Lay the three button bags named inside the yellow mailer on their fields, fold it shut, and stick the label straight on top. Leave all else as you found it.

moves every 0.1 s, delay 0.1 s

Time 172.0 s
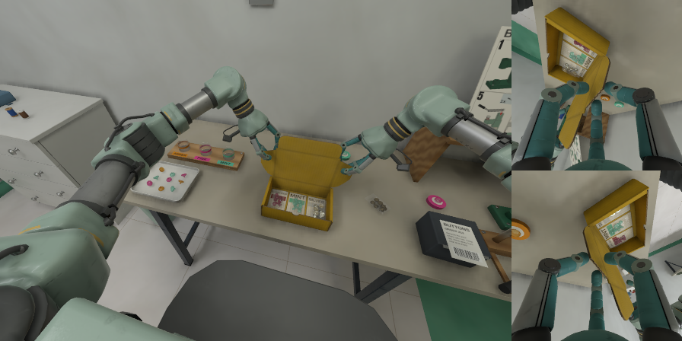C545 R569605364451587511415456472027t500478647i518511646m482511646e614557288 L511605379548586485441544567026t500521647i518489646m482489647e434568338 E516545

Rt500506500i496498500m504498500 Lt500494500i496503500m504503500
Rt500506500i496498500m504498500 Lt500494500m504503500
Rt500506500i496497500m504497500 Lt500494500i496503500m505503500
Rt500506500i496497500m504497500 Lt500494500i496502500m505502500
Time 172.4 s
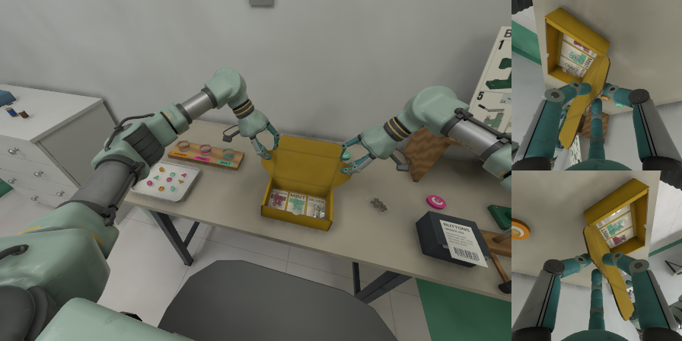C545 R569605364451587511415456472018t500484647i515509647m485509647e614557288 L511605379548586485441545567017t500516647i515491646m485492647e434568338 E516545

Rt500506500i496497500m504497500 Lt500494500i496502500m505503500
Rt500506500i495498500m505498500 Lt500494500i496502500m505503500
Rt500506500i495498500m505498500 Lt500494500i496502500m505503500
Rt500501500i499500500m505497500 Li499500500m505503500
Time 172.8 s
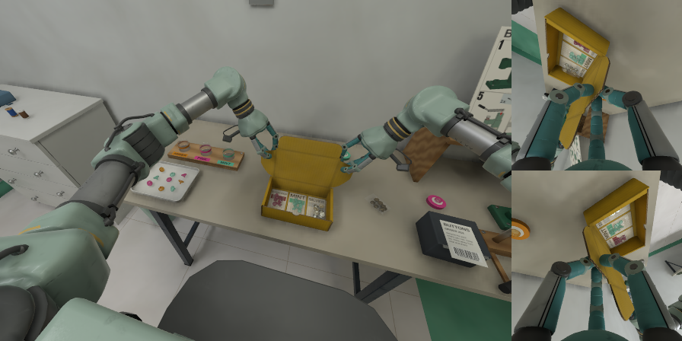C545 R569605364451587511415456472005t500492647i511506647m490506647e614557288 L511605379548586485441545567005t500508648i511494647m491495647e434568338 E516545

Rt500500499i500500499m505497500 Lt500496498i496502498m504502498
Rt500504498i496498498m502499499 L500499499t500491494i489506494m510506493
Rt500510496i490494495m507496495 Lt500486491i483510489m516509488
Rt500515493i483490491m513492490 Lt500485491i482511488m517510487
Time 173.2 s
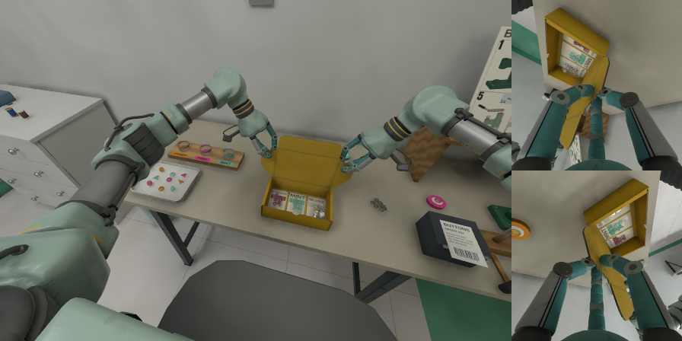C545 R569605364451587511415456472002t500493647i510506647m493504647e614557288 L511605380548586485441545567000t500506647i510494647m494496646e434568338 E516545

Rt500516491i480488487m517490487 Lm516510488
R499498498500501500500 L500498498500498500500
R499498496500508500500 L499498497500492500500
R499498495500515500500i482489488m516490489 L499498495500485501500
R498498493500521500500 L498498493500479501500
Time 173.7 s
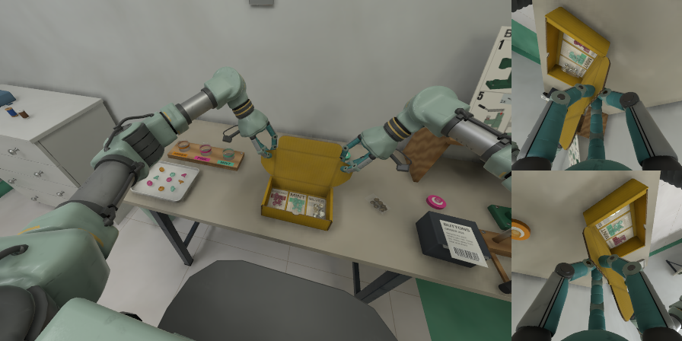C545 R569605363452587513414456474000t500495647i509506647m494504646e615557287 L511605379549586487438545565000t500506646i509494646m495496646e433568338 E516545

R498498493500523500500 L499498492500478500500
R497498493500523500500e512492488 L499498493500477500500
R496498494500523500500 L500499494500477500500
R496499495500523500500 L501499494500477500500
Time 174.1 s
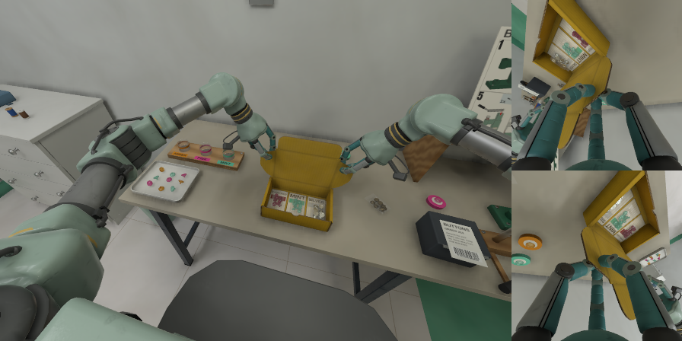C545 R568605362458587526410456501000t500495647i510505647m495504646e622553281 L511605378549587502421544544000t500506647i510495646m495496646e425568336 E516545

R496498495500523500500 L501498493500478500500
R495499495500523500500 L502498493500478500500
R494498495500523500500 L503498493500477500500
R494498495500523500500 L503498493500477500500
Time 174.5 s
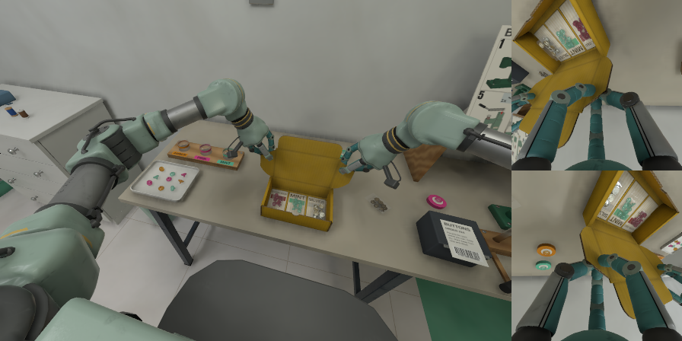C545 R568605361468587537414457527000t500494647i510505647m495504646e624550278 L511605376547587516412543520000t500506647i510495646m495496646e421567336 E516545

R493498496500523500500 L504498493500477500500
R493499496500523500500 L504498493500478500500
R492499496501523501500 L505499492500478498500
R492499495502522503500 L505499491500478496500
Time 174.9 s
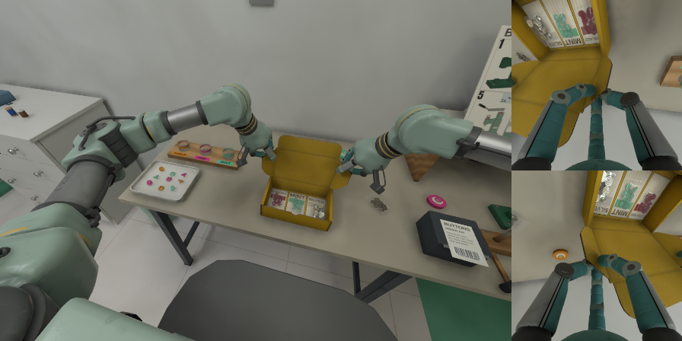C545 R566605360480587545425457550000t500494647i510505647m495504646e623546279 L511605375540587528410543495000t500506647i510496646m495497646e422565336 E516545

R492499495503522505500 L505499490500478494500
R491499494504522506500 L505499490500479493500
R490500494505521506500 L505500489501480492500
R489501492506520506500 L504501487502480491500
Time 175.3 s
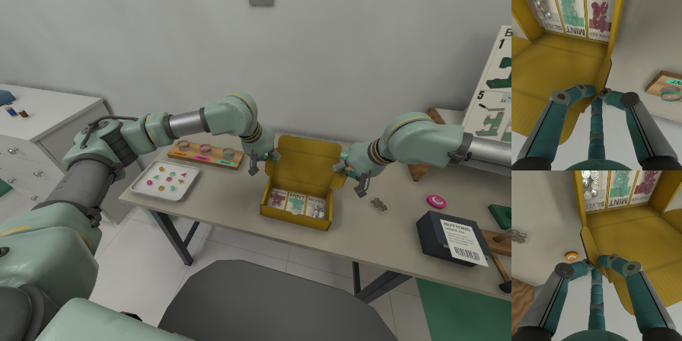C545 R565605358487585551442452565000t500494647i509505647m494504646e623545279 L512605373537585538417548473000t500506647i509495646m494497646e422565336 E516545

R489502490509519506500 L503503485505481490500
R489505485513517504500 L502505482509484490500
R489507482516514503500 L501507478513488490500
R489510479519510500500 L499511476517492490500
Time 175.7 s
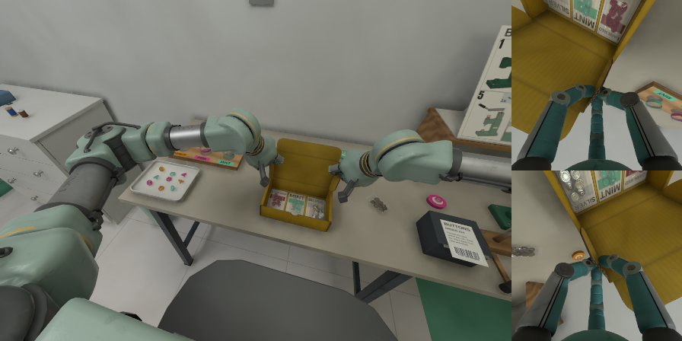C545 R562606354497577564464439571000t500494647i509506647m494503646e623550280 L512606368536576554433561458000t500506647i509495646m494497646e421571335 E516545

R489513479521506498500 L498513476519495491500
R490516479522502496500 L498516477521498492500
R491518480522500494500 L498517478521500494500
R492519481522499493500 L497519480522501494500
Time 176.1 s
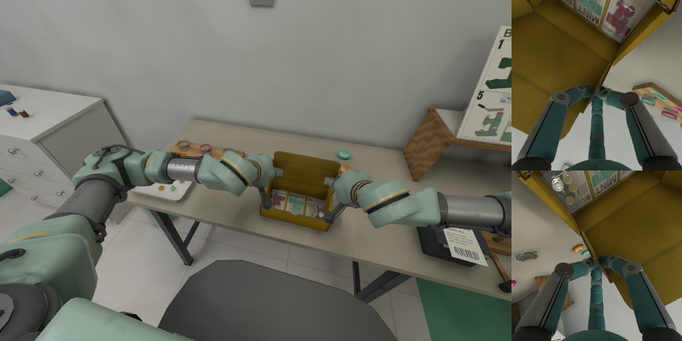C545 R559610348504558582467424556000t500495647i509506647m493503646e623565279 L511610362539557573443577471000t500506646i509494646m493497646e419585330 E516545

R493521483522499493500 L497521481521502495500
R493525483518498493500e492545489 L497525481519502497500
R493529483514497492500e491538490 L497528482516503501500
R494530485508497491500e491528494 L498529484511503504500
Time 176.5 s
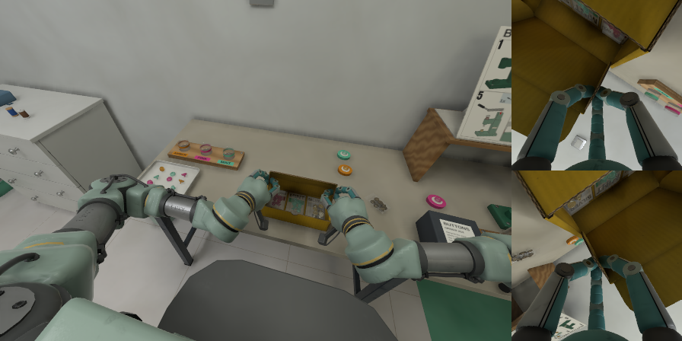C545 R558617342507535593459416535000t500495647i509506647m493503646e620582275 L509617356542535584447585492000t500506646i509494646m493498646e416598322 E516545

R495528488503498492500t500511494i486491491m513493492e492521497 L499527487506502505500t500489494i487508492m513506492
R496519493t500504498i495497497m505498497 L500518492t500496498i496503498m505502498
Rt500499500i501500500m500501500 L501508496501501502500t500501500i501499500m500499500
Rt500498500i502501500m499501500 L501502498t500502500i502499500m499498500
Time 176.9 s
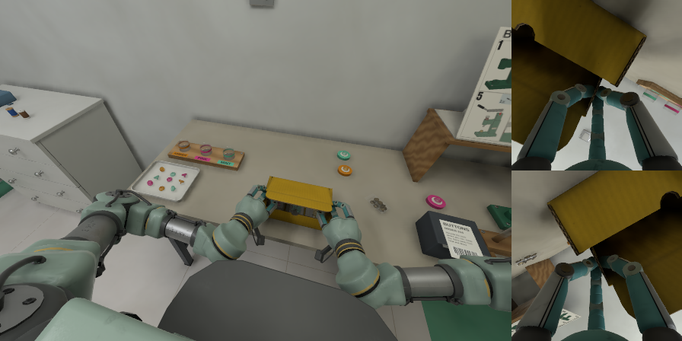C545 R556625338508530595452417530001t500494647i509507647m492503646e618588274 L509625352543530585444583499001t500507647i509494646m492498646e416602319 E516545

Rt500497500i503501500m498502500 Lt500502500i503498500m498497500
Rt500497500i504502500m497503500 Lt500503499i504498500m497497500
R500500500t500486499i510505500m490508500 Lt500514499i510495500m490492500
Rt500482499i510505500m486510500 Lt500518499i509495500m487489500
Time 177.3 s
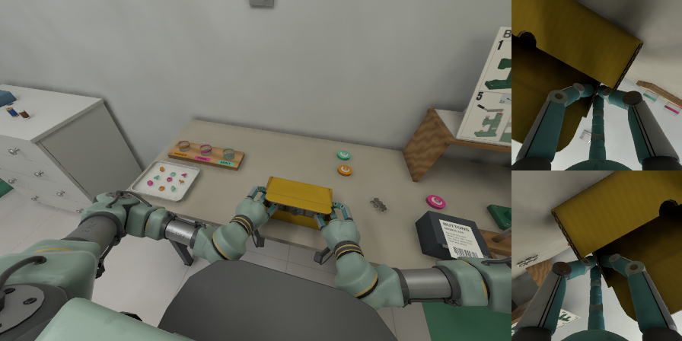C545 R556625338508530595452417530009t500490647i513509647m489505646e618588274 L509626351543530585444583500009t500511647i513492646m489496646e416602319 E516545

Rt500483498i506502500m487509499 Lt500518499i506497500m487489500
Rt500485500m494504500 Lt500514500m492493500
Rt500487502m501500501 Lt500513502m500499500
R502503498499500499500t500488504m503498501 L498504499i499501500m501501500
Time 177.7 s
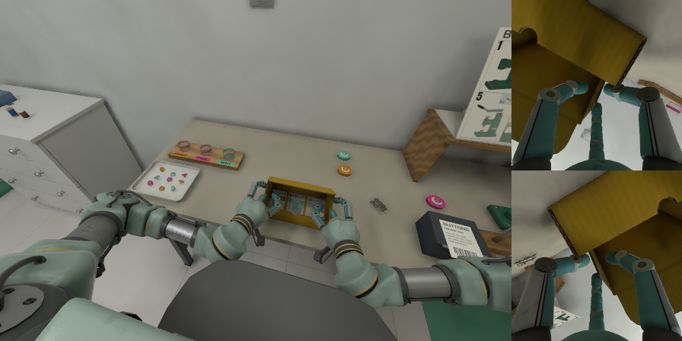C545 R556625339508529595452417529033t500478643i520512647m476514646e618588274 L509624352543529585444583500033t500521642i520488646m475485646e416602319 E516545

R503503498t500489504m503498500 L496505500499500502500t500501502i492505496m509505497
R505504497t500488503i498499499m503498499 L494505500t500495500i485509493m515508494
R506504497t500499501i491495496m509495496 L494504501t500493499i485509492m517509492
R504502498t500508498i485491492m515492493 L496501501t500494499
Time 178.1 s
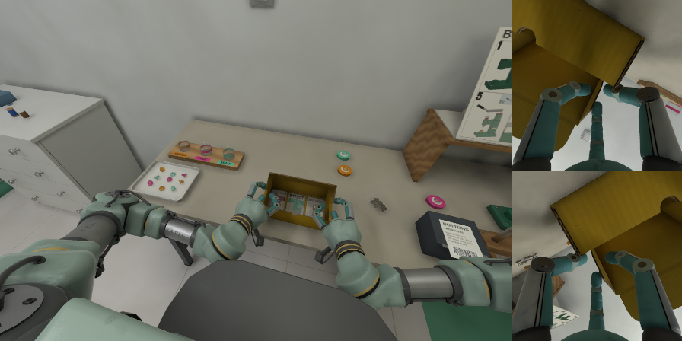C545 R557626338507530595452418530034t500470645i519511646m480511646e619587273 L508625352543530585443582500016t500518642i510494642m484491643e415601319 E516545

R504498498t500515496i485491492m515491492 L496499500t500499501i501499501m502501500
R505494490t500511497 L489496496500499500500t500509505i515491508m489494507
R509490484499501501500i496498498 L481494496499499498500
R521481487496502505500t500500501i502502501m500501501e521479485 L474498512497497494500e474483497
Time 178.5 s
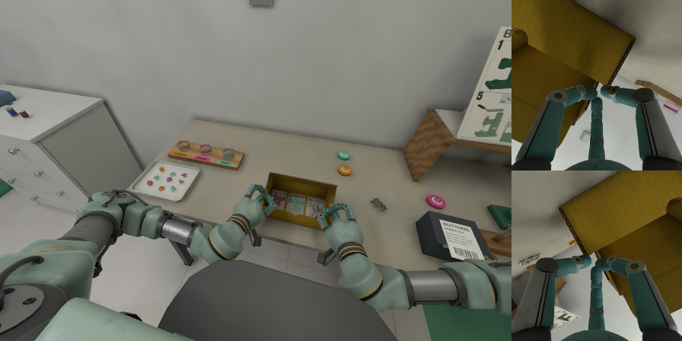C545 R558625337508530595452418530004t500484642i506502639m493503640e620587272 L506626352543530585443582499012t500517644i510494642m488493642e413601318 E516545

R533473497493503509500t500494504i509507505m492506505e529460483 L471505533495496490500t500505501i507496502m494496502e471475498
R539466510491505513500t500491505i514510507m487509507e531445483 L472509551493494487500t500512500i512493500m489493501e475472502
R536462517489506515500t500492503i513508505m488508505e526443484 L474510557491494486500m490494500e480475502
R524456518488507516500e517445492 L478504556489493485500e486477504
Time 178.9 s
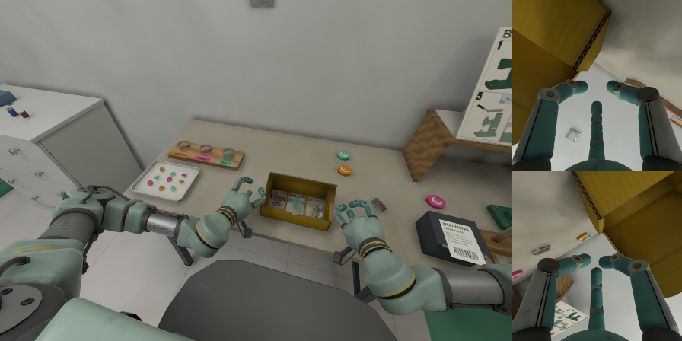C545 R570616336508539592463416539023t500478646i516509645m484509645e631571264 L496627364542531585454588490043t500531647i525485647m475485647e402592317 E516545

R512451515488507515500e509448500 L480497552487493485500e490476506
R496448510488507515500e499449511 L484488543485492487500
R483448506489508515500e491451519 L488482535483492488500e498482507
R469453501489508516500 L494476526481492489500e500473512
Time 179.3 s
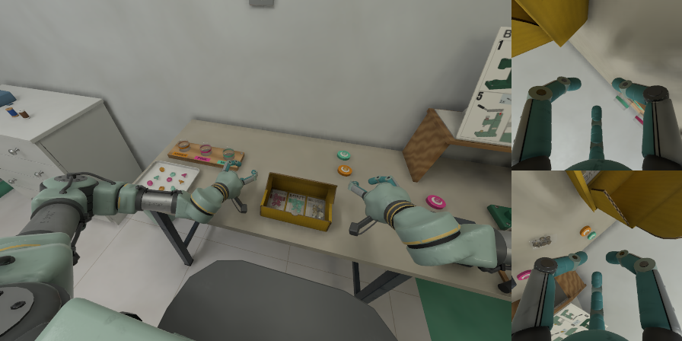C545 R573599341506554584484418554033t500475646i521512646m479512646e633552266 L489627382540538583472592472053t500535646i530482646m470483646e399583319 E516545

R458461498490508515500 L498474519481493490500e502469514
R449473497491507514500 L502472515481493491500
R444484498492507513500 L505474511480493492500
R442495500494507512500 L509476508480492493500
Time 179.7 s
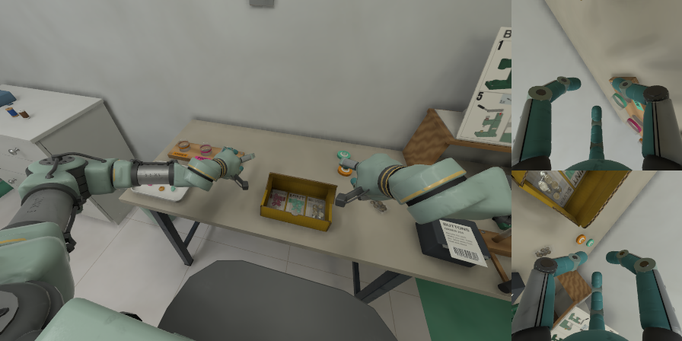C545 R558587341503564576504424564033t500475646i521512646m479512646e622539280 L488619389538552576487585449054t500535646i530482646m470483646e400573324 E516545

R442502502495506511500 L512478505480492493500
R446507503496505509500 L516482503480491493500
R454508503497504508500 L518485502480491494500
R470506501498503505500 L522489500480491494500
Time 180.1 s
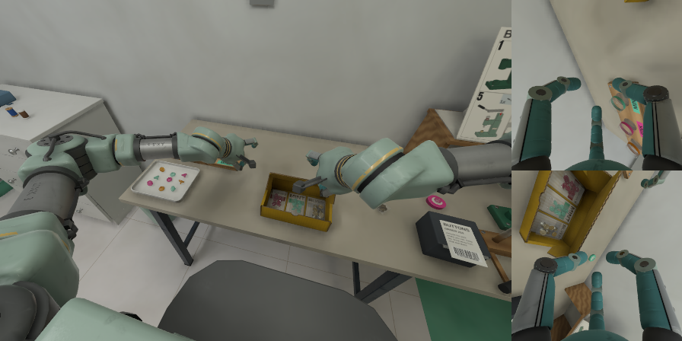C545 R540588342500569572518429568033t500475646i521512646m479512646e609536292 L492612391537565567499572431054t500535646i530482646m470483646e404566328 E516545

L525492499480490495500
L528495498480490495500
L530499497480489496500
L532503496480489496500
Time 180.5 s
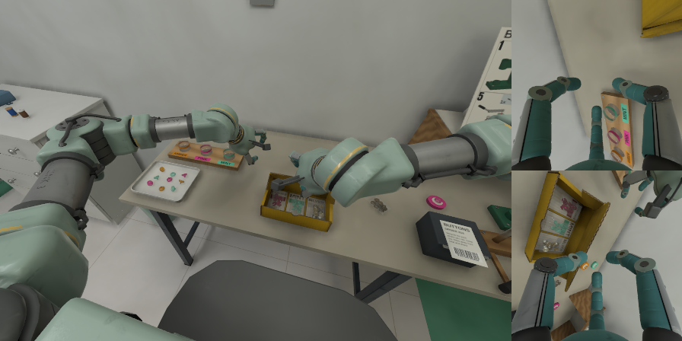C545 R532589342499570571522431569033t500475646i521512646m479512646e602536297 L501610391534579551515549414054t500535646i530482646m470483646e418560335 E516545

L533506495481489496500
L535509494481489495500
L534511494482489496500
L524507495488492497500
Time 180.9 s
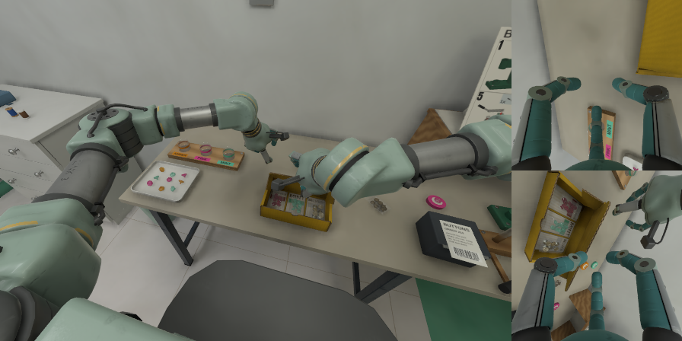C545 R532589342499570571522431569033t500475646i521512646m479512646e601536297 L512613390532587537527529408054t500535646i530482646m470483646e428559339 E516545

L512503497
L502499498499499500500
hold
hold
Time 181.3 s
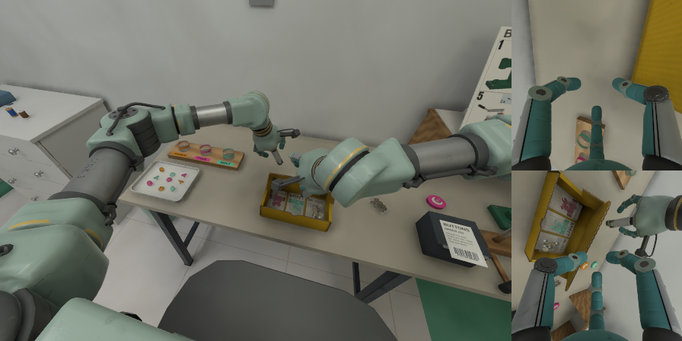C545 R532589342499570571522431569033t500475646i521512646m479512646e601536296 L518615388532590530535518408054t500535646i530482646m470483646e435559340 E516545

R499512497505500499500 L510504494497496496500
R498523497508500498500 L521509489493491492500
R499528501508500498500 L529514486490488490500e518511501
R501522507t500504500i497498500m503498500 L531516486489487491500
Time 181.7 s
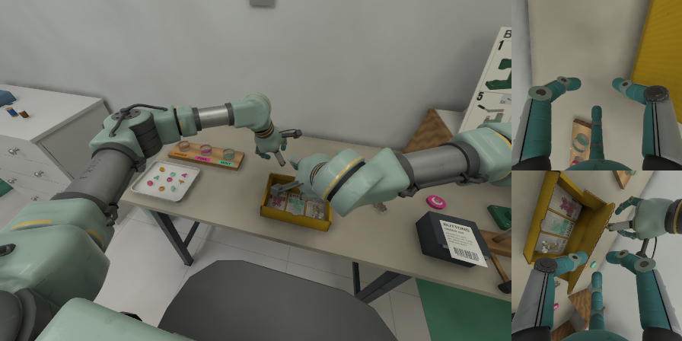C545 R532593342500567574522428566033t500475646i521512646m479512646e601540298 L521617387534590528539513409054t500535646i530482646m470483646e437561340 E516545

R503513507m504497500 L532519487487488493500
Rt500504500i497498500 L533523489485490496500
R501500500t500504500i497498500m504498500 L532526493483493499500
R500499499501500500500t500504500i497498500m504498500 L531526496482495502500
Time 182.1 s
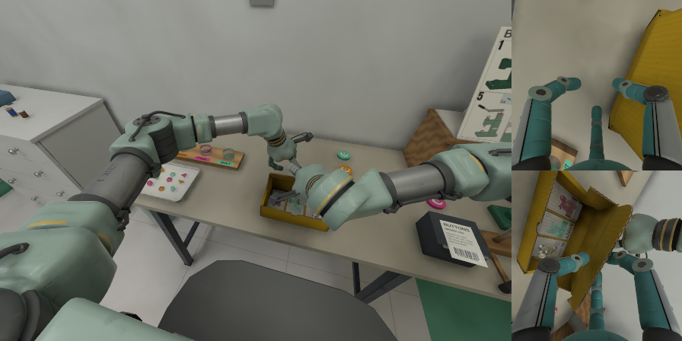C545 R532599344500564577521425563026t500479646i519511646m482510646e600547298 L532624382539590519553495416054t500535646i530482646m470483646e446565340 E516545

R499501498508501498500t500504500i497498500m504498500 L526525495483497503500
R499502497515502497500t500504500i497498500m504497500 L520522493486498502500
R498503495521502496500t500504500i497498500m504497500e489540505 L510515490492499501500
R497502495523502496500t500504500i496498500m504497500e493558500 L502508489
